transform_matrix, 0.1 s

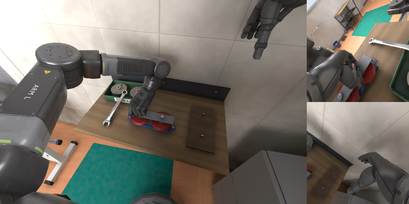R 472 -160 1264, 0 0 -100, 100 0 0, 96, tips 15 -12 123, 21 106 124, 4 106 125, -13 107 122, -28 104 102. L 426 156 941, 0 1 -100, 86 -51 -1, 5, tips 18 -32 107, 18 -60 108, 7 -45 63, -10 -43 56, -22 -42 51. Base. Head 14 46. Camera 82 -3 1415, 66 18 -73, 24 -97 -2
right matrix: 0.000 1.000 0.002 0.472 1.000 0.000 0.001 -0.160 0.001 0.002 -1.000 1.264; gripper: 0.096; thumb: 0.015 -0.012 0.123; index: 0.021 0.106 0.124; middle: 0.004 0.106 0.125; ring: -0.013 0.107 0.122; little: -0.028 0.104 0.102
left matrix: 0.508 0.861 -0.004 0.426 0.861 -0.508 0.006 0.156 0.003 -0.006 -1.000 0.941; gripper: 0.005; thumb: 0.018 -0.032 0.107; index: 0.018 -0.060 0.108; middle: 0.007 -0.045 0.063; ring: -0.010 -0.043 0.056; little: -0.022 -0.042 0.051
base: 0.000 0.000 0.000
head: 0.245 0.802

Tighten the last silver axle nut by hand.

right matrix: 0.000 1.000 0.002 0.472 1.000 0.000 0.000 -0.160 0.000 0.002 -1.000 1.264
left matrix: 0.465 0.885 0.001 0.427 0.885 -0.465 0.004 0.157 0.004 -0.001 -1.000 0.942; gripper: 0.007; thumb: 0.018 -0.031 0.107; index: 0.018 -0.061 0.108; little: -0.021 -0.042 0.051
